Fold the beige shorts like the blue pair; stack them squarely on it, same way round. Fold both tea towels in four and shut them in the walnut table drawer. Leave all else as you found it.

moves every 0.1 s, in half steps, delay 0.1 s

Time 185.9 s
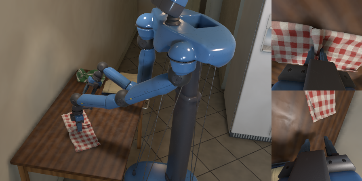C532 R422785685453586483419450471050e518761664 L417806617499600500461500592020e489724589

L501508502500500500490
L503506500500500500490
L502506499500500500495
L502506499502500499495
hold
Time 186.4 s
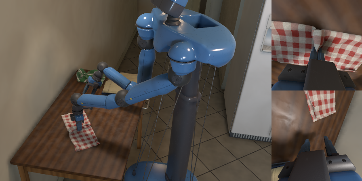C532 R422785685453586483419450471050e518761664 L417806617499600500461500592007e489725589

hold
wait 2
L501508502
hold
hold
L503508500500500500540
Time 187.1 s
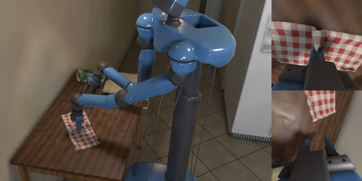C532 R422785685453586483419450471050e518761664 L417806617499600500460499592007e488724589

L503506500500500500540
L503506500499500498540
L502504499499500498540
L502504499500500500540
L502504499500500500540
